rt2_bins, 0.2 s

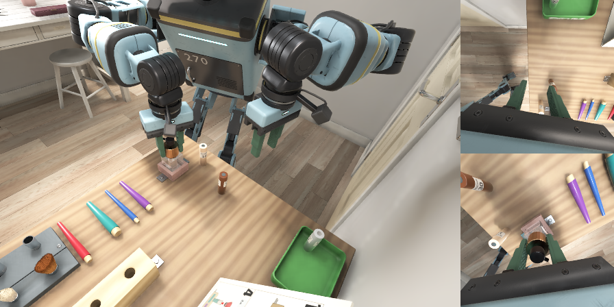R 543 71 85, 0 0 -100, 75 -67 0, 37. L 528 301 175, -1 0 -100, 84 -54 -1, 42. Base. Camera 915 315 520, -69 -16 -71, -32 94 10

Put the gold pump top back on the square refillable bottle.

0 128 127 128 128 128 128 190 128 128 128 128 128 128 158 128 128 128
